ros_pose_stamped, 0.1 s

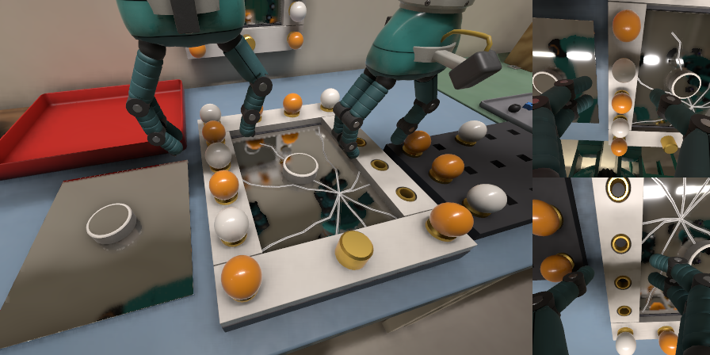R 415 -202 57, 0 0 -100, -11 99 0, 61, tips 0 -39 146, 12 39 146, -12 39 147. L 406 14 101, 0 0 -100, 10 -99 0, 64, tips 0 41 146, 12 -40 147, -12 -40 147. Base. Head -9 46. Camera 187 -13 242, 69 -11 -72, -16 -99 0
right_pose: {position: {x: 0.4148, y: -0.2020, z: 0.0568}, orientation: {x: 0.055, y: -0.998, z: -0.001, w: 0.001}}
right_gripper: {position: 0.0608}
right_thumb: {thumb_x: 0.0000, thumb_y: -0.0393, thumb_z: 0.1458}
right_index: {index_x: 0.0115, index_y: 0.0388, index_z: 0.1463}
right_middle: {middle_x: -0.0115, middle_y: 0.0385, middle_z: 0.1466}
left_pose: {position: {x: 0.4055, y: 0.0142, z: 0.1006}, orientation: {x: -0.999, y: -0.052, z: 0.001, w: 0.000}}
left_gripper: {position: 0.0636}
left_thumb: {thumb_x: 0.0000, thumb_y: 0.0409, thumb_z: 0.1458}
left_index: {index_x: 0.0115, index_y: -0.0398, index_z: 0.1466}
left_middle: {middle_x: -0.0115, middle_y: -0.0398, middle_z: 0.1466}
base: {forward: 0.0000, left: 0.0000, turn_left: 0.000}
head: {pan: -0.160, tilt: 0.799}

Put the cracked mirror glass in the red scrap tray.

right_pose: {position: {x: 0.4148, y: -0.2020, z: 0.0388}, orientation: {x: 0.055, y: -0.998, z: 0.003, w: 0.001}}
right_gripper: {position: 0.0525}
right_thumb: {thumb_x: 0.0000, thumb_y: -0.0363, thumb_z: 0.1458}
right_index: {index_x: 0.0115, index_y: 0.0358, index_z: 0.1462}
right_middle: {middle_x: -0.0115, middle_y: 0.0355, middle_z: 0.1467}
left_pose: {position: {x: 0.4055, y: 0.0141, z: 0.1007}, orientation: {x: -0.999, y: -0.052, z: 0.001, w: 0.000}}
left_gripper: {position: 0.0642}
left_thumb: {thumb_x: 0.0000, thumb_y: 0.0406, thumb_z: 0.1458}
left_index: {index_x: 0.0115, index_y: -0.0401, index_z: 0.1467}
left_middle: {middle_x: -0.0115, middle_y: -0.0401, middle_z: 0.1467}
base: {forward: -0.0001, left: -0.0001, turn_left: 0.000}
